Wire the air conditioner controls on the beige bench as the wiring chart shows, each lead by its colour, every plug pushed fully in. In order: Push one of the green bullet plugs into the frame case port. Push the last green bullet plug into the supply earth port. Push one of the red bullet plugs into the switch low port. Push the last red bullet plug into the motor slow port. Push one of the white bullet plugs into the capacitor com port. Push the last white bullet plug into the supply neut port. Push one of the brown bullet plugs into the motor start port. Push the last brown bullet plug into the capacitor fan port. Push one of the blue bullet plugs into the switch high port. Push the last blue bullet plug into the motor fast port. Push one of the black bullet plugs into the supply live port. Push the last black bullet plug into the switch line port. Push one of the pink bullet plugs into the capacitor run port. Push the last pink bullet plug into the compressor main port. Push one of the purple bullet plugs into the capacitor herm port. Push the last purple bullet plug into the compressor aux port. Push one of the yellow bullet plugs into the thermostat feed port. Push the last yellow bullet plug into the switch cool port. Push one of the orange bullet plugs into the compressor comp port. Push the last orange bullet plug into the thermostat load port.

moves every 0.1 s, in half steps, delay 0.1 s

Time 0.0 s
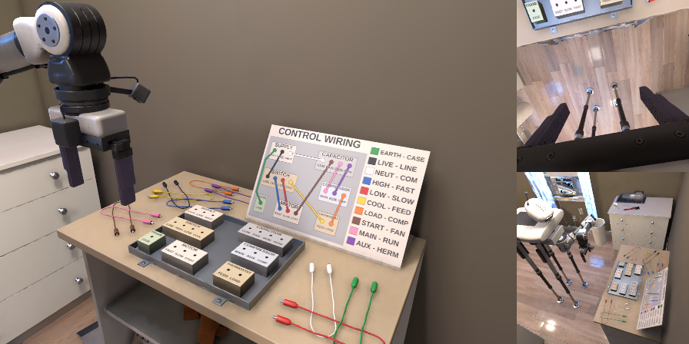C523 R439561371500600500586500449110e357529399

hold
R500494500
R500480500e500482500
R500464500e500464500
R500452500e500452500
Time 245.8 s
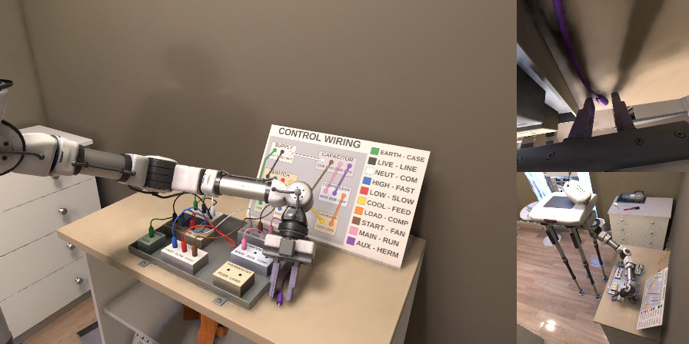C523 R512637398480571433595499470027e436590457

hold
hold
R501502498500500500500
hold
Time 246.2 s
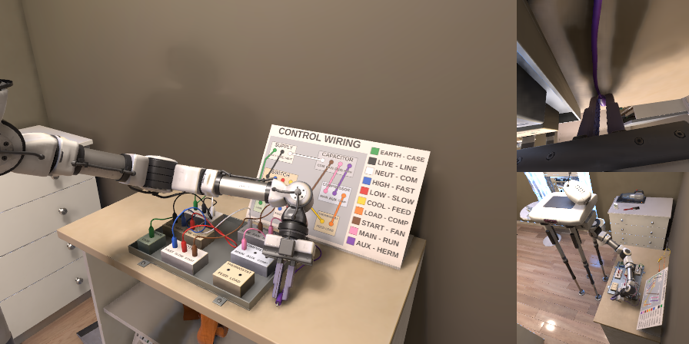C523 R512637398479571433595500470011e436590457

hold
hold
R500472500
R499438502502500501500e503470518
R498400506505502497500e504450527
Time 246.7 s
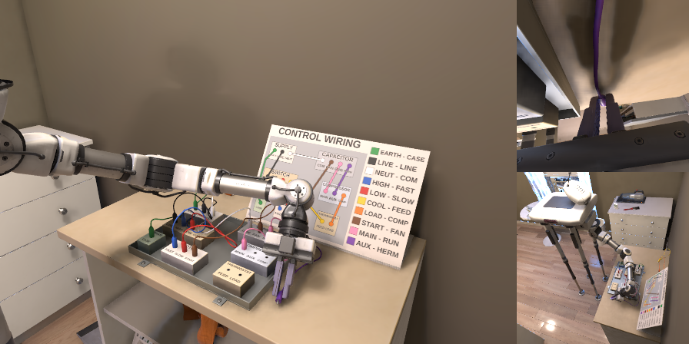C523 R512632398479572433595500470011e437587459

R496380507509502497500e505436529
R494368511515502494500
R492370516521504494500
R486388529538508487500
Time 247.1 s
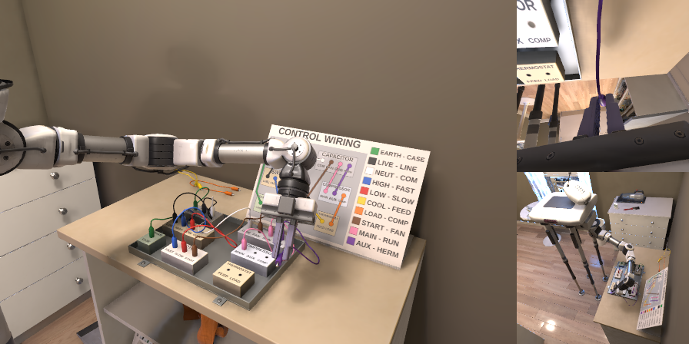C523 R511605401481579442595499468011e438573464

R480410542558510479500e500390525
R475448551570512473500e489394526
R475480557576514468500e482406523
R476498560576514466500e479418518
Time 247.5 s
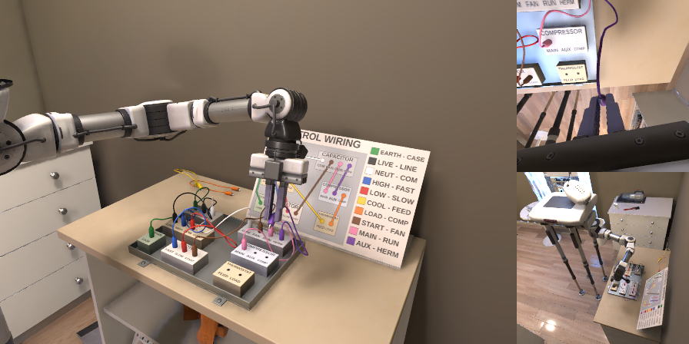C523 R506593410495599486592499460011e436552470

R477498562575512464500
R478498560575512464500
R479500556573512463500
R479532552567512463500e495458496
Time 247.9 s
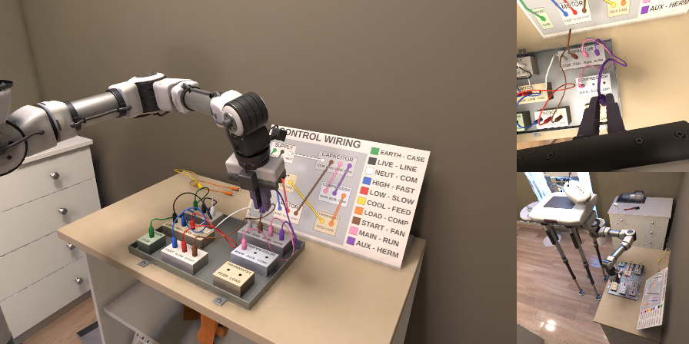C523 R502593421519593532588498452011e433541472

R481564544557512466500e504484495
R489592528534508480500e515522492
R494602511513502492500e519548494
R497588503e514546496
